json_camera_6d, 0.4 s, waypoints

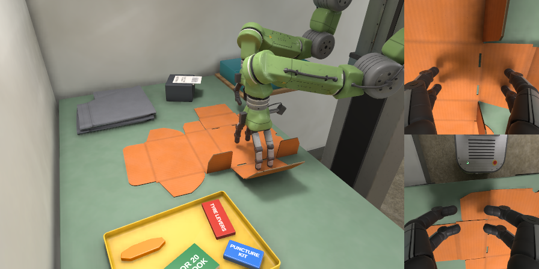R 169 -100 1085, 3 88 47, 32 44 -84, 43, tips 19 -31 133, 18 28 130, -18 28 130, -18 -28 130. L 149 47 865, 1 84 54, 32 51 -80, 122, tips 19 69 147, 18 -69 147, -18 -69 146, -18 69 146. Base. Camera 540, 0 -84 -54
{"right": {"position": [0.169, -0.100, 1.085], "rotation": [0.946, -0.177, 0.270, 0.321, 0.436, -0.841], "gripper": 0.043, "thumb": [0.019, -0.031, 0.133], "index": [0.018, 0.028, 0.130], "middle": [-0.018, 0.028, 0.130], "ring": [-0.018, -0.028, 0.130]}, "left": {"position": [0.149, 0.047, 0.865], "rotation": [0.946, -0.181, 0.267, 0.323, 0.508, -0.799], "gripper": 0.122, "thumb": [0.019, 0.069, 0.147], "index": [0.018, -0.069, 0.147], "middle": [-0.018, -0.069, 0.146], "ring": [-0.018, 0.069, 0.146]}, "base": [0.000, 0.000, 0.000]}

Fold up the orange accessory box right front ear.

{"right": {"position": [0.169, -0.100, 1.085], "rotation": [0.946, -0.177, 0.270, 0.321, 0.436, -0.841], "gripper": 0.045, "thumb": [0.019, -0.031, 0.131], "index": [0.018, 0.031, 0.130], "middle": [-0.018, 0.031, 0.130], "ring": [-0.018, -0.031, 0.131]}, "left": {"position": [0.150, 0.066, 0.873], "rotation": [0.947, -0.180, 0.268, 0.322, 0.510, -0.797], "gripper": 0.121, "thumb": [0.019, 0.068, 0.147], "index": [0.018, -0.069, 0.147], "middle": [-0.018, -0.069, 0.146], "ring": [-0.018, 0.069, 0.146]}, "base": [0.000, 0.000, 0.000]}
